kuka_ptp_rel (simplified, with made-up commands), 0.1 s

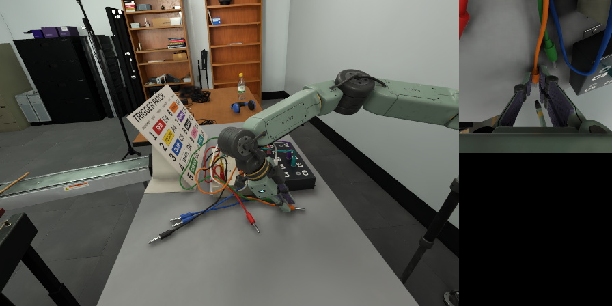R joints 6 102 -111 57 -56 109 53, 734 177 23, -48 -21 -85, -4 -96 26, 13. Torso joints 600. Base. Camera 761 645 447, 22 -84 -49, -97 -22 -6

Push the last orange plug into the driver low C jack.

GRIP(0.3)
